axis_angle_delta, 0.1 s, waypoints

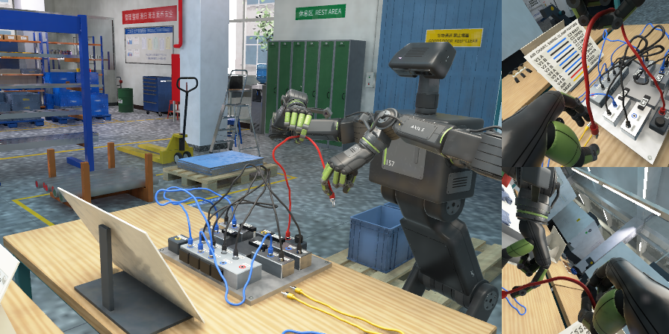R 442 -66 394, 43 43 -79, 29 76 57, 0, tips 16 40 106, 19 49 108, 7 45 63, -10 43 56, -22 42 51. L 379 32 280, -6 -25 -97, -97 23 0, 35, tips 15 -22 124, 24 -72 125, 6 -72 125, -10 -40 66, -21 -39 60. Base. Camera 1182 951 612, -49 -84 -23, -87 49 3

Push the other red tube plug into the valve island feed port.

right position: 0.0 0.1 0.0; rotation: -0.12 -0.14 0.98 0.8; thumb: 0.3 0.6 -0.2; index: 0.2 -0.6 -0.4; middle: 0.0 -0.1 0.0; ring: 0.0 0.0 0.0; little: 0.1 0.0 0.1
left position: 0.0 0.0 0.0; rotation: 0.12 -0.13 -0.99 0.5; gripper: 3.4; thumb: 0.0 0.0 0.0; middle: 0.0 0.1 0.1; ring: 0.0 0.0 0.0; little: 0.0 0.0 -0.1
base: 0.0 0.0 0.0
